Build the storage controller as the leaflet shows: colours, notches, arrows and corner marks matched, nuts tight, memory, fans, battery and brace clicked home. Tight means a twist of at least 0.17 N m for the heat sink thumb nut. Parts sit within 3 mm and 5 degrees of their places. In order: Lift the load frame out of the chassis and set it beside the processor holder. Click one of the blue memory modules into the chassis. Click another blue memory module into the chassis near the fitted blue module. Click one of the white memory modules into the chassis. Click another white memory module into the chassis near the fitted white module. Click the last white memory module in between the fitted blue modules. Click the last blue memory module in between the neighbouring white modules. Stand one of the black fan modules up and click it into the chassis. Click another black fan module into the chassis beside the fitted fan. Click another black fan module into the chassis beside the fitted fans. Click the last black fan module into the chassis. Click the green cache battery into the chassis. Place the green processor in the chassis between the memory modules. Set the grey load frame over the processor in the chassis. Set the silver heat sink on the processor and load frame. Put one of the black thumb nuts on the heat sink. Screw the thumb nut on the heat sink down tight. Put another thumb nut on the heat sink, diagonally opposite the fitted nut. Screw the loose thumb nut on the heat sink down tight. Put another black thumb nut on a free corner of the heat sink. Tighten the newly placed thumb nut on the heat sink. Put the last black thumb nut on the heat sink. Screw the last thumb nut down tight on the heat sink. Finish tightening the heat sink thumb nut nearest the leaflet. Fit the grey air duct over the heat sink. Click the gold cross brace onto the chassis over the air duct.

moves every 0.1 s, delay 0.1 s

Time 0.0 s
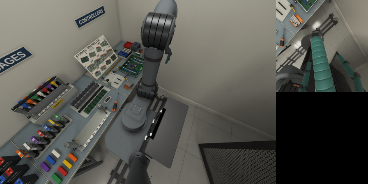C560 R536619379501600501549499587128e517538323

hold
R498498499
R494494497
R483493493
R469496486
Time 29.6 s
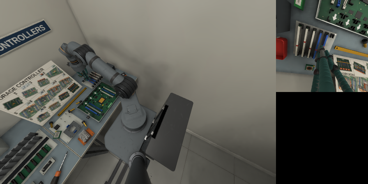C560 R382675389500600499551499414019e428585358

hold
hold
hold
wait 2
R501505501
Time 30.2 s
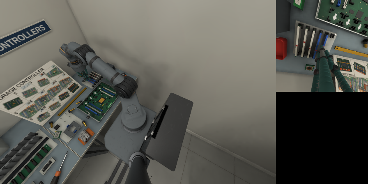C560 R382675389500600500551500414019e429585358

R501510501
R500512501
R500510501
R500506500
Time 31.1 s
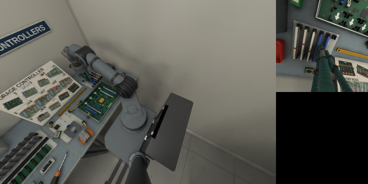C560 R382680389500600500551500414019e428587358

hold
hold
hold
hold
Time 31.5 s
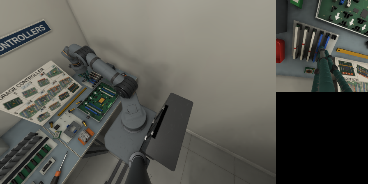C560 R382680389500600500551500414013e428587358

hold
hold
R500494501500500500504
R501486500500499500500
R502475497500495500500
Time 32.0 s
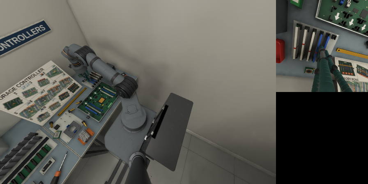C560 R382678389500600500551500414013e429585358

R504470491500489500500
R508478482500478500500
R511491474500467500500
R512498472499463500500
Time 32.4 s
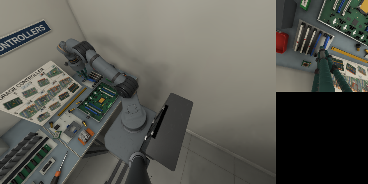C560 R384668384499600501572501430013e434576353

R512500472499464499500e512489487
R512501472499463499500e513489486
R512500472499463500500e513488486
R512500472499463500500
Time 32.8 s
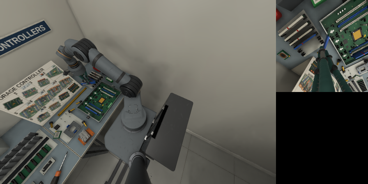C560 R389668373500600501596501473013e438572348

R512500472499463500500
R512500472499464500500
R512499472500464500500
R512500472500463500500
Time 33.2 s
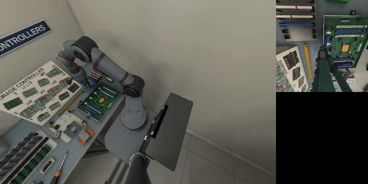C560 R394668360499600500596501529013e443566342

R512500472499463499500
R512500472499463499500
R512500472500463500500
R512500472500463500500
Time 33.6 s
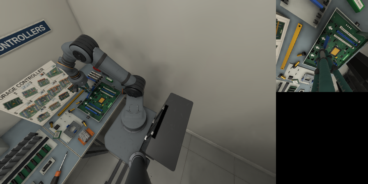C560 R399668348499600500564500576013e447561335

R512499471500463500500e509496486
R512500472499463499500
R513500472499463499500
R512500472500464500500
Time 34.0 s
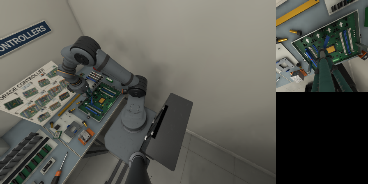C560 R405669334499600500506500600013e451558327

R511500472500464500500
R510505476499468500500
R509511481499474499500
R505513489500486499500
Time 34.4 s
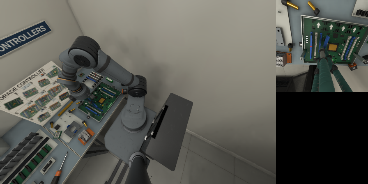C560 R409670323498600500460499592013e453556323

R501513496500496500500
R500508500
hold
hold
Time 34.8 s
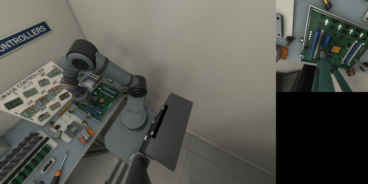C560 R411675320499600500449499586013e451558321

hold
hold
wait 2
R500504500
R499507500499499501500
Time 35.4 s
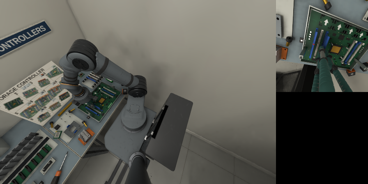C560 R411675320499600500449499586013e451558321

R499509500
R500508500
R500510500500500500500
R499515500
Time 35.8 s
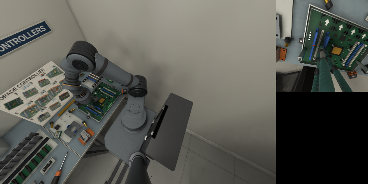C560 R410678320498600499448500586013e450559321

R499516500
R500518501
R500516501
hold
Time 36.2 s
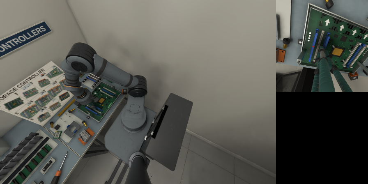C560 R410680321498600499449499586013e448561322

hold
R500510500
R500506500
R500502500
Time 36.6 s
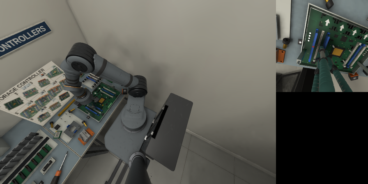C560 R410680321498600500449499586013e448561321

R500499500
R500498500
hold
hold
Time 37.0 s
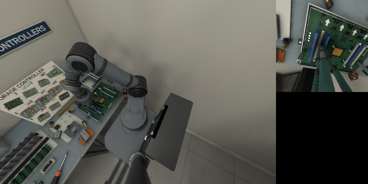C560 R411680320498600499449499586013e449560321

R500498500500500499510
R500498500500500499506
hold
R501500500499500500500
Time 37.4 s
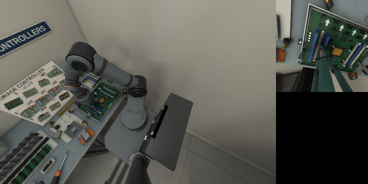C560 R410680320498600500449500586019e449560321

hold
hold
hold
R500494500
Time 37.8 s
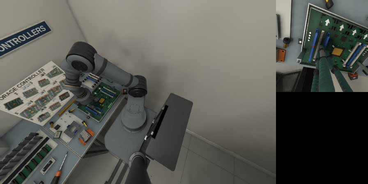C560 R411680320498600499449500586019e449560321

R499487502
R498480510
R496477521
R492485538e504500519
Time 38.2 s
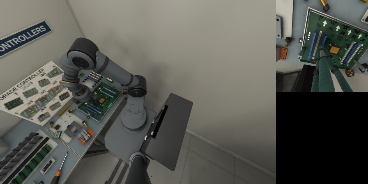C560 R410671325498600499449500586019e453556324

R489496551e498509526
R489501558
R489501557
R488501557501500499500
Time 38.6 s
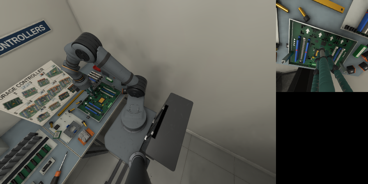C560 R406669346499600498449501586019e452558333

R488501557
R488501558
R488500558
R488500557
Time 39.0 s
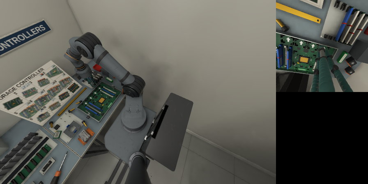C560 R400669375500600498449501586019e445567350

R488501556
R488501557
R488501557
R489504549
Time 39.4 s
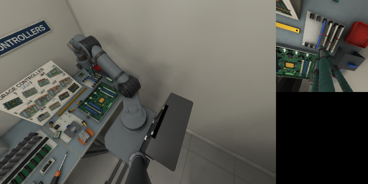C560 R395670399500600498448502586019e437579363

R491508540
R495511522
R498512507
R499507501
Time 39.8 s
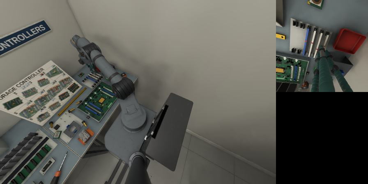C560 R394673410500600499448501586019e433589369

hold
hold
hold
R500500500
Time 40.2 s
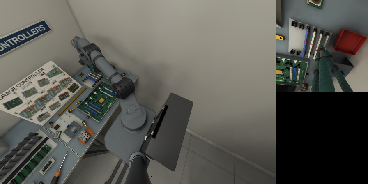C560 R393675410500600500448500586019e433590369

hold
hold
R501505500
R501510500
R501512501
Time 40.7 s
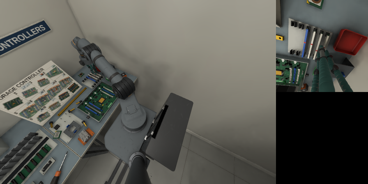C560 R393676410500600500448500586019e433590369

R501511501
R501507500
hold
hold
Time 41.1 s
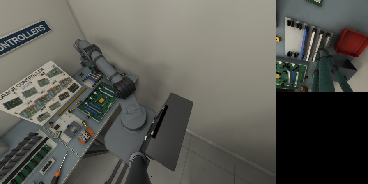C560 R394680411500600500449500586019e433592370

hold
R499500500500500500489
hold
hold
hold
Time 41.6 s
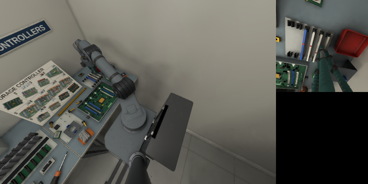C560 R393680410500600500449500586014e433592370

hold
hold
hold
hold
R500494500500500500504
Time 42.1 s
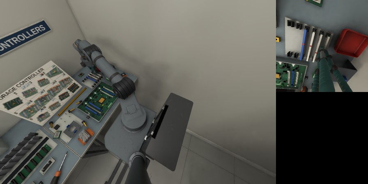C560 R393680411500600500449500586013e433592370

R500487499
R502477497
R506472491
R514477478e519467488
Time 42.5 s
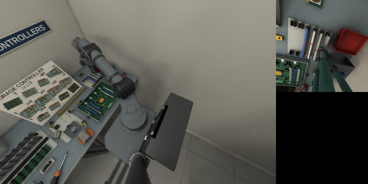C560 R394674410500600500449500586013e434588369

R523488464e528463482
R529495456500500500500e531463477
R529498453e530468475
R528500452
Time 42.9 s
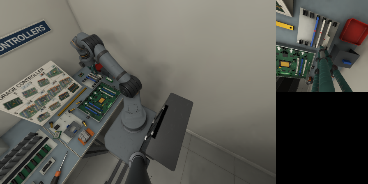C560 R402668396499600501449498586013e445572360

R529501453
R530501453
R529500453
R529500453
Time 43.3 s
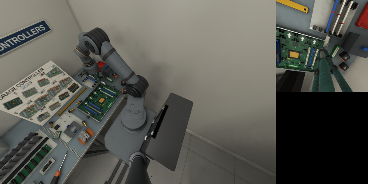C560 R415668375499600501449498586013e457560349

R528501455
R523506464
R516512474
R508514487
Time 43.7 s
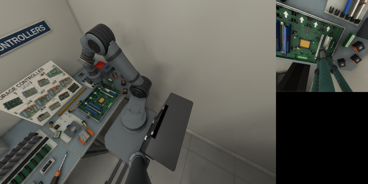C560 R426669356499600501449498586013e465553339

R502512496500500500500
R500507500
R500502500
hold
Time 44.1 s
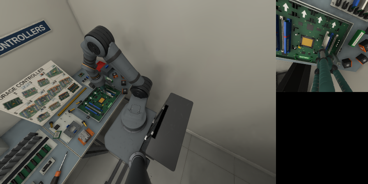C560 R429674353499600501449499586013e464555338

hold
hold
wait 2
R500504501499500500500
R500507501498501501500
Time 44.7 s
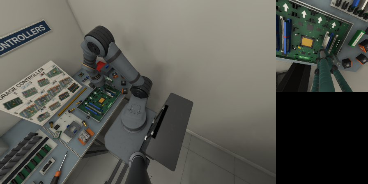C560 R429674353499600500449499586013e464555338

R500508501498501501500
R501508500e501506502
R500511500
R500514500
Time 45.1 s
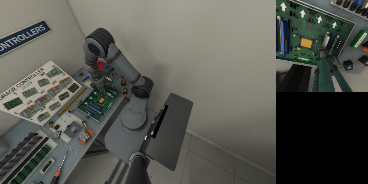C560 R428678353498600499449500586013e463558340

R500516500
R500518500
R500516500
hold
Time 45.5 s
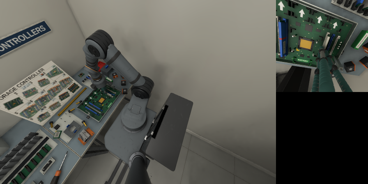C560 R428680354497600499449499586013e461559341

hold
R500510500
R500506500
R500502500
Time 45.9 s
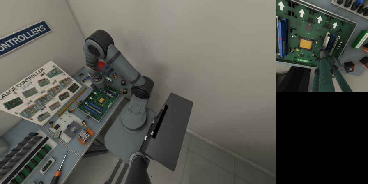C560 R428679353497600499449499586013e462559340

R500499500
R500498500
hold
hold
R500498500500500499510
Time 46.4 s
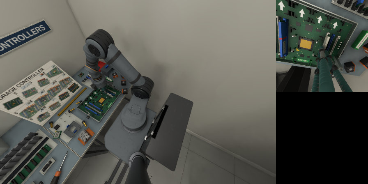C560 R429679353498600499449500586013e463558340

R500498500500500499506
hold
hold
hold
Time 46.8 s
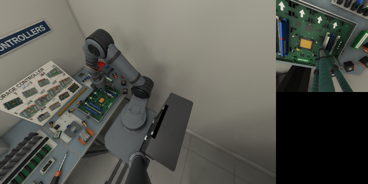C560 R429679353498600499449500586019e463558340

hold
R501494499
R500487501
R494480508
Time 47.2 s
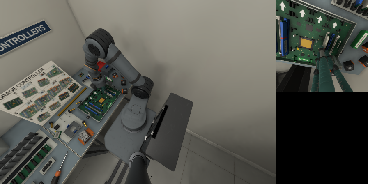C560 R429676353498600499449500586019e464557339

R487478517
R477486530
R470496541
R466501545
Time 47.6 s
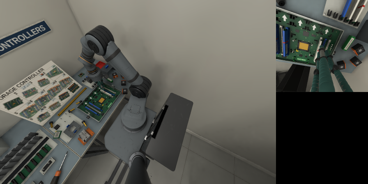C560 R419670366499600498449501586019e460558345

R466501546501500499500
R466501546
R465501546
R465501547
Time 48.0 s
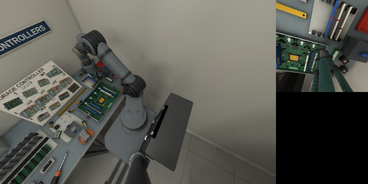C560 R405670386500600498449502586019e447569357

R466501546
R471505540
R477509530502500500500
R487511517
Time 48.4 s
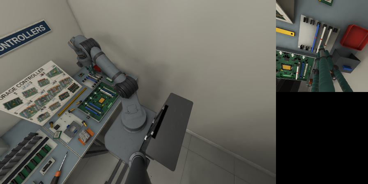C560 R393672403501600498449502586019e434584365

R495512506
R500508502
hold
hold
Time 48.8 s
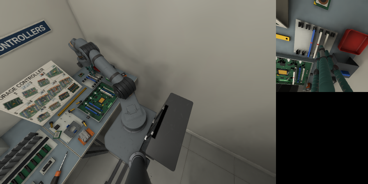C560 R391675405500600500449501586019e432586366

hold
hold
R500500500
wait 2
R500505500
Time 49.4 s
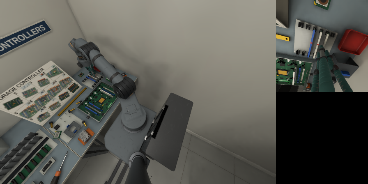C560 R391675404500600500449500586019e433586366

R500509500
R499511500500499500500
R499510499e502507500
R499506499
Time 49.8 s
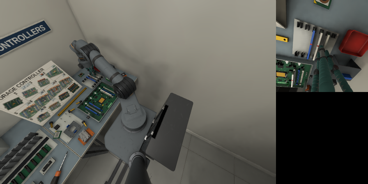C560 R391679404500600500449500586019e433589366

hold
hold
R500500500500500501489
hold
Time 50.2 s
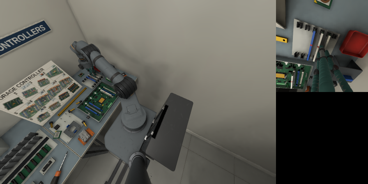C560 R391680404500600500448500586019e433589366

hold
hold
hold
hold
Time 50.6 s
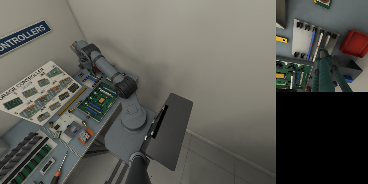C560 R391680404500600500449500586013e433589366

hold
hold
R500493500500500500504
R500485500
R501473499500501500500
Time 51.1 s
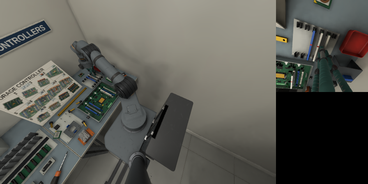C560 R391678404500600500449500586013e433587366

R502463498500504500500
R506459495500512499500
R510461491500520499500
R514470487500529499500
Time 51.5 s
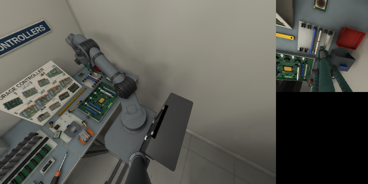C560 R393662403499600500460499592013e437576363

R518482485499535499500
R519491484499537500500e520481492
R519497483500538500500e521484491
R519499483500538500500
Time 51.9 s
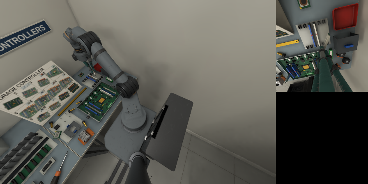C560 R399655397500600501504499600013e443568359

R518500483499538500500
R518500484499538500500
R518500484499539499500
R518500483499538499500
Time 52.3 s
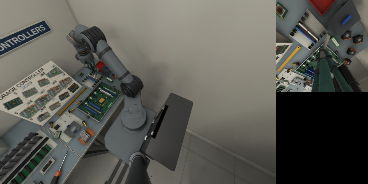C560 R407655389499600501559500581013e452561355

R518500483500538500500
R518500484500538500500
R519499484499538500500
R518499484499538499500
